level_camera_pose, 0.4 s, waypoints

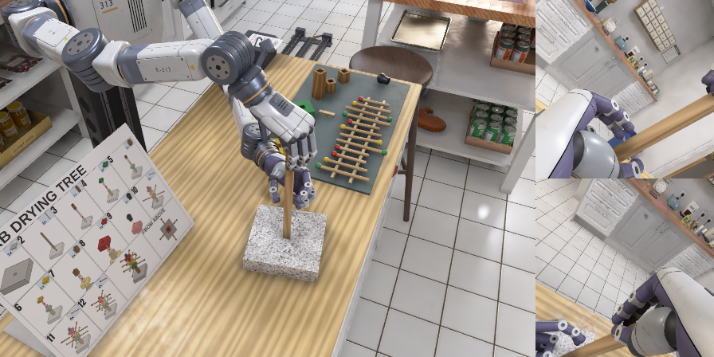R 57 595 660, 11 99 -5, 89 -12 -45, 0, tips 15 39 124, 21 52 126, 4 54 125, -13 51 122, -27 53 110. L 46 725 672, -16 -4 -99, -99 -1 16, 32, tips 15 -23 124, 23 -70 125, 7 -70 125, -10 -40 66, -21 -39 60. Base. Camera 882, 0 70 71, 100 -1 0
R514649415511599495589488455000t500500500i500500500m500500500r500500500l500500500 L512681418484496401401499516032t500500500i500500500m500500500r500500500l500500500 B500500500

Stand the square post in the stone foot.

R514652415511599495589488455000t501516493i499490496m500496497r500497500l500496500 L512681418484496401401499516031r500500499
